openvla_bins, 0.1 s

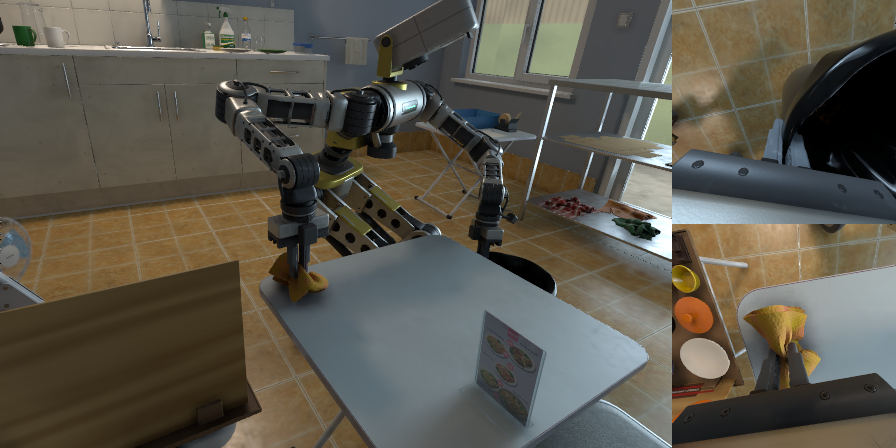R -76 93 826, -4 91 42, 82 -21 54, 12. L 429 115 1196, -3 95 30, 9 30 -95, 6. Base. Camera 1012, 4 -91 -41

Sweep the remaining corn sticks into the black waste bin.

127 134 131 128 128 128 17 128 128 128 128 128 128 1 128 128 128
